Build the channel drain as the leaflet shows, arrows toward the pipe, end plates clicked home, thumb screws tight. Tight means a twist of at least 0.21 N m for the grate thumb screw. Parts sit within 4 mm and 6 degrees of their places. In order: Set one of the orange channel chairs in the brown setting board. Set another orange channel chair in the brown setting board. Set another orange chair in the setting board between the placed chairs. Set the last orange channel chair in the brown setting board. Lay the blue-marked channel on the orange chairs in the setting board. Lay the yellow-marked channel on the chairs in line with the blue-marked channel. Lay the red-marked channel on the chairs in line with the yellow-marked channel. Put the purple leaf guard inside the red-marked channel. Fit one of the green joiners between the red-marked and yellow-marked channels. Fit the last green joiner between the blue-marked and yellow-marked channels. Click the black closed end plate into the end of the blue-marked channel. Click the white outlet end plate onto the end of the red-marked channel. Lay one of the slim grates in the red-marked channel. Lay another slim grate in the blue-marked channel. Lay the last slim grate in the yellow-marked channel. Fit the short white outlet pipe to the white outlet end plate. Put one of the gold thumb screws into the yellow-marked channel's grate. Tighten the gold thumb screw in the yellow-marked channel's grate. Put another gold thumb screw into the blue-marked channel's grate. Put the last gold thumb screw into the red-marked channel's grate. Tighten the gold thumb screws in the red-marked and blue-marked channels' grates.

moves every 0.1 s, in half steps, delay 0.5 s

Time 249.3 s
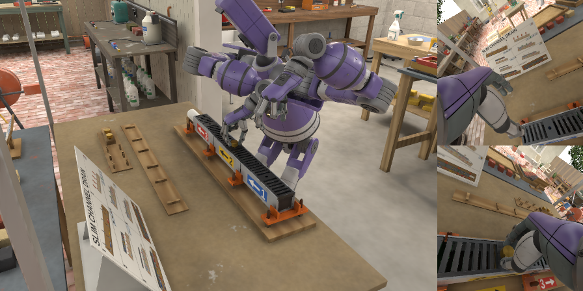C529 R511652533499600499400499500023t516526625i525563626m506564626r490543556e477589573 L536606477500600500580500560071t515496625i524410625m506410626r490460566e618597505

R502500500500388500500m500501500r500498508
R502500502500388500500t500501500e421514577
R500502502500390500500r500500504
R498500502502392498500e439522576
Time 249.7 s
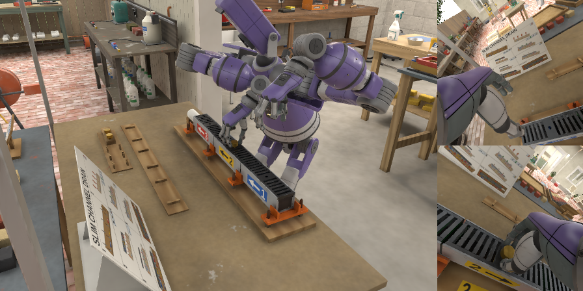C529 R511653533499600500417500445031t515523625i525568626m506569626r490542557e467587580 L536606477500600500580500560071t515496625i524410625m506410626r490460566e618598505

R498500500502402498500e458512561
R500498498500410498500e476506540
R500500498500416498500
R498498498500420498500
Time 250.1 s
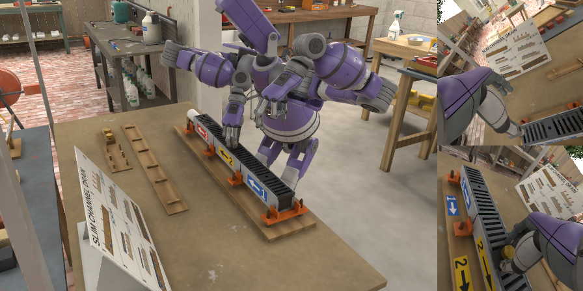C529 R512653533499600500486499401031t515523625i524570626m506570626r490540565e451589595 L536606477500600500580500560071t515496625i524410625m506410626r490460566e618597505

R498500498500422500500e487578491
R500500498500416500500e498608470
R498502500500404500500
R500502500500392500500
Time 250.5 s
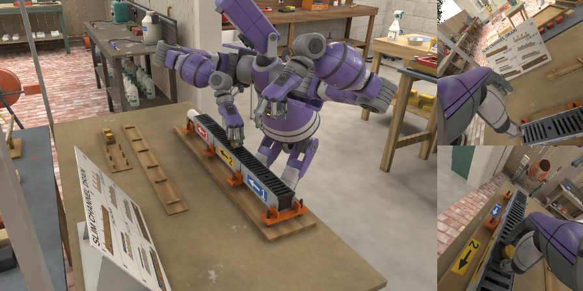C529 R512653534499600500552500414031t515523625i524570626m506570626r490540566e445592604 L536606477500600500580500560071t515496625i524410625m506410626r490460566e618598505

R500500500500390502500
R500500500500390502500e557502426
R500500500500390502500
R500500500500388502500e575486425
